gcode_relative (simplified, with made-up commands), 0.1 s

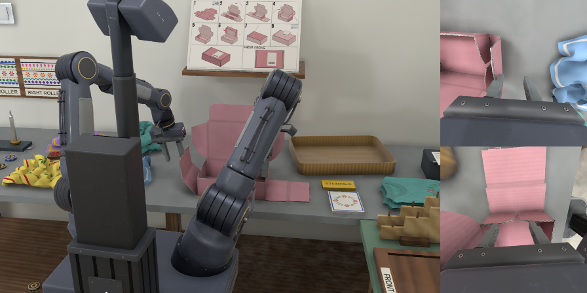R 486 -254 78, 2 -1 -100, -100 -9 -2, 64. L 457 56 106, 14 -17 -97, -1 98 -17, 42. Base. Camera -1016 -443 801, 90 21 -39, 22 -98 -1

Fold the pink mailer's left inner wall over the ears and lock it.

T1 G91 G1 X0.0 Y0.0 Z0.0 A0.0 B0.0 C0.0 S64.3
T2 G91 G1 X0.4 Y-11.0 Z1.8 A-0.6 B-0.5 C0.3 S63.6
